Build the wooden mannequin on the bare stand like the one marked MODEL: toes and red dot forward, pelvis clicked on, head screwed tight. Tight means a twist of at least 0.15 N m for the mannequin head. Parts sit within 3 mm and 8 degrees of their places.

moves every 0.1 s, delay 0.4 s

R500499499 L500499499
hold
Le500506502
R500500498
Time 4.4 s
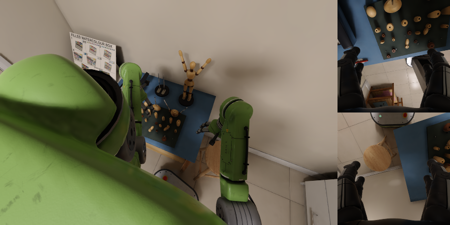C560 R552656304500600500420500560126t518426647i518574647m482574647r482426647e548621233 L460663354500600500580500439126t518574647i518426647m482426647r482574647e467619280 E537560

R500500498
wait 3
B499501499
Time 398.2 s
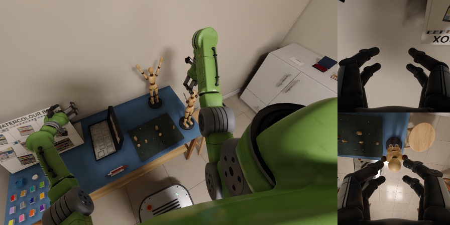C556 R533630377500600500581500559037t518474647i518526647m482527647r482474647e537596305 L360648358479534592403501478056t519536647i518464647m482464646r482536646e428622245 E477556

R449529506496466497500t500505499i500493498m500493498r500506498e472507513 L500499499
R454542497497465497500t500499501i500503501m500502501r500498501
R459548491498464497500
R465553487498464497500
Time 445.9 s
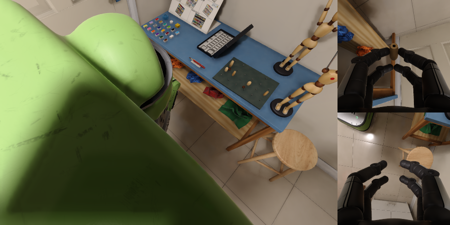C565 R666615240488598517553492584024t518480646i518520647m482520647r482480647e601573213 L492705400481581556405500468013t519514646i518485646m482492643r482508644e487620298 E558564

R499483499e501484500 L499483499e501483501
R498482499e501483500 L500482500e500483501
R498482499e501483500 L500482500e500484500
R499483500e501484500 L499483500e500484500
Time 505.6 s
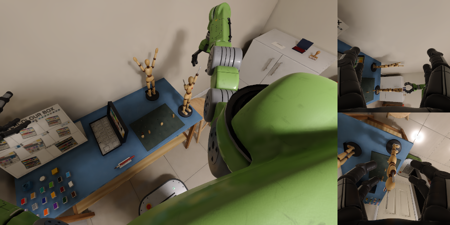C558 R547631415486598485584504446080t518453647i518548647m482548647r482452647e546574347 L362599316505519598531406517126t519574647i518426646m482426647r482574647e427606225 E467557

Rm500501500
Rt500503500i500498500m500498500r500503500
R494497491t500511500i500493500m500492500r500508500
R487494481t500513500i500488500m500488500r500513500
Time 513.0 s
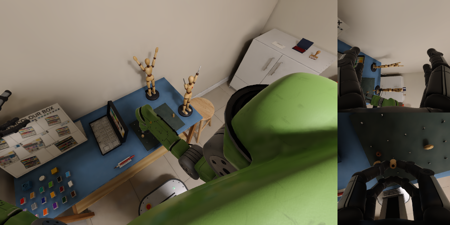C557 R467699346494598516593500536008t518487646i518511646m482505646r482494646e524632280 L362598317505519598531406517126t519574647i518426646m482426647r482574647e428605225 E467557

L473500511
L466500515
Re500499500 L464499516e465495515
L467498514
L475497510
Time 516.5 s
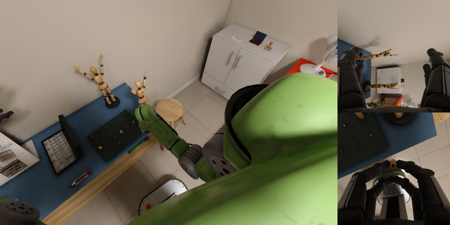C558 R466699346493598516593500536008t518487646i518511646m482505646r482494646e522631279 L339597326505519598531407517126t519574647i518426646m482426647r482574647e405600234 E467557

hold
hold
hold
hold
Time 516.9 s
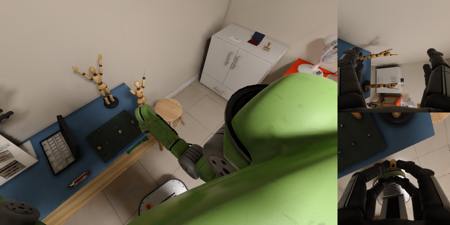C557 R468699346494598516593500536008t518487646i518511646m482505646r482494646e525631280 L340598326505519598530406517126t519574647i518426646m482426647r482574647e408600235 E467557

hold
hold
E507500
E529499
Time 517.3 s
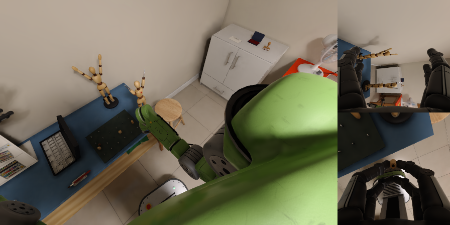C558 R467698346493598516593500536008t518487646i518511646m482505646r482494646e524631280 L340597326505519598531406517126t519574647i518426646m482426647r482574647e406600234 E467557

E561498
E588497
E597497
E583497
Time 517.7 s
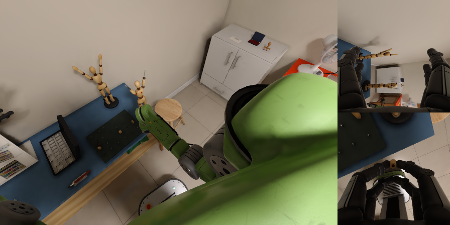C558 R468699346494598516593500536008t518487646i518511646m482505646r482494646e525631280 L341597327506519598531406517126t519574647i518426646m482426647r482574647e407600235 E467557

Rm500487493r500514493 E553498
Rr500513493
hold
Rm500488493
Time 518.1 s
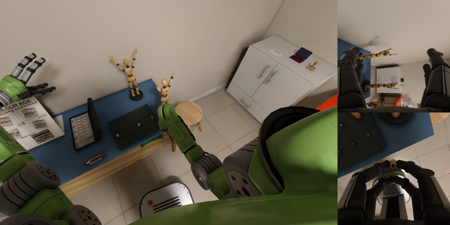C557 R502699350499598518600500507008t518487646i518511646m482505646r482494646e537631270 L375597368533519592534406507126t519574647i518426646m482426647r482574647e411600261 E484557

Rr500512493
hold
Rm500489493r500511493
R502496499m500488494
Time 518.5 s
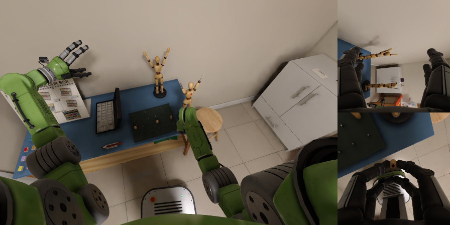C557 R524699348502598517599500489008t518487646i518511646m482505645r482494645e544631262 L401598388550519585535406501126t519574647i518426646m482426647r482574647e418600276 E495556

R505485501500501500500r500512494
R508471503500503500500m500487494
R512455507499510500500r500513495
R515444511497516501500
R516437516494519502500i500485494m500487494
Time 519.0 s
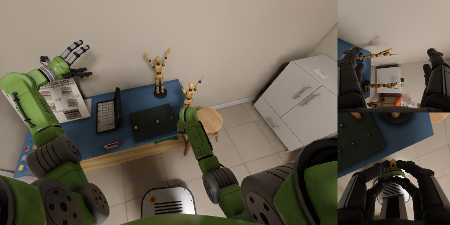C557 R524698347502598517599500489008t518487646i518511646m482505644r482494644e544631262 L402598389550519585535406501126t519574647i518426646m482426647r482574647e419600277 E495556

R517436520490520503500m500486494r500514494
R517436523488520504500r500513494
R518436526488520505500
R518437529489520506500
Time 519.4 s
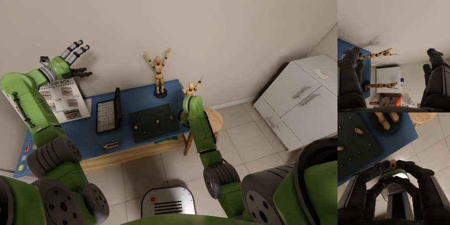C557 R529679351503599515596501473008t518487646i518511646m482505645r482494645e544627266 L402597389550519585535406500126t519574647i518426646m482426647r482574647e418600277 E495556

R517439531490520507500
R517440534490520508500
R516443537491520508500
R515446541494520506500e513443549 Le499501501
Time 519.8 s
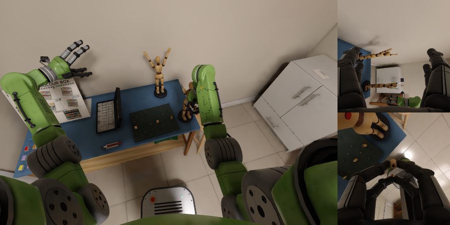C557 R536653360499600499585500448008t518488646i518512646m482505645r482494645e544612283 L402598389550519585535406501126t519574647i518426646m482426647r482574647e419600276 E495556

R514452544498520503500
R511461545500518501500
R507473542501515500500
R503486532502511500500e504484529
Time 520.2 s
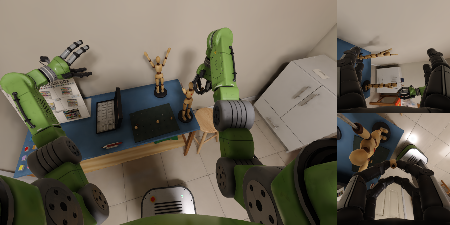C557 R541630375486598487567500426008t518488646i518512646m482505645r482494645e548588305 L402598389550519585535406501126t519574647i518426646m482426647r482574647e419600276 E495556

R500497520502507500500e501493516
R500502509
hold
hold
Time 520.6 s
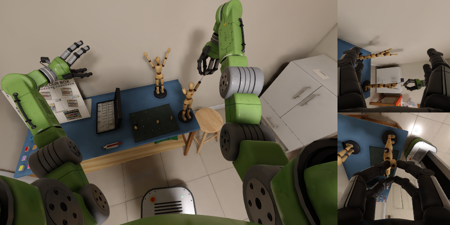C557 R545617393482598488548498412008t518488646i518512646m482505645r482494645e552572323 L402598388550519585535406501126t519574647i518426646m482426647r482574647e418601276 E495556

hold
R500500498501500500500
R500500498
R503503499500500499500
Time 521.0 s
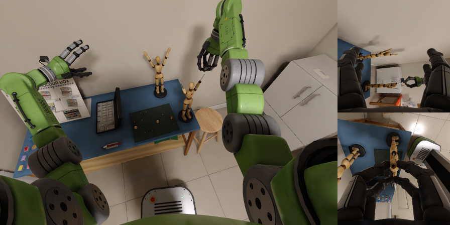C557 R545616397481598490544499410008t518488646i518512646m482505645r482494645e552568327 L402597388550519585535406501126t519574647i518426646m482426647r482574647e418601276 E495556

R507507500498499498500
R507509500498499498500
R503508499499499499500
R501505498
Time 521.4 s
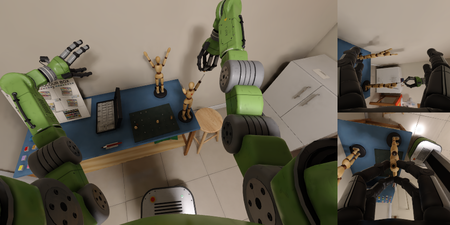C557 R545616397482598491544500410008t518488646i518512646m482505645r482494645e552569327 L402597388550519585535406501126t519574647i518426646m482426647r482574647e418601276 E495556

R500501497
hold
hold
hold
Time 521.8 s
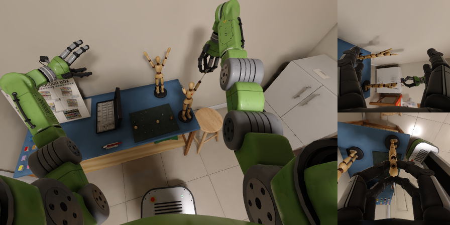C557 R547620398484598488545497411008t518488646i518512646m482505645r482494645e553569328 L402597388550519585535406501126t519574647i518426646m482426647r482574647e418601276 E495556

hold
hold
R501499496
R501499495i500484493m500485493r500514494
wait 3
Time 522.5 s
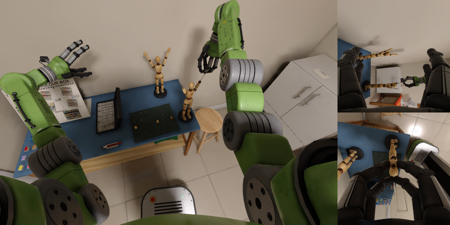C557 R547620398484598488545497411008t518488646i518512646m482505645r482494645e553569328 L402597388550519585535406501126t519574647i518426646m482426647r482574647e418601276 E495556

R500501498
R500502498
R499503497
R499503496
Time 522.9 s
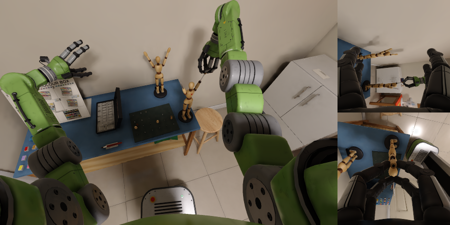C557 R547620397484598488545497411008t518488646i518512646m482505646r482494646e553570328 L402597388550519585535406501126t519574647i518426646m482426647r482574647e418601276 E495556

R499503496
hold
hold
R501499498
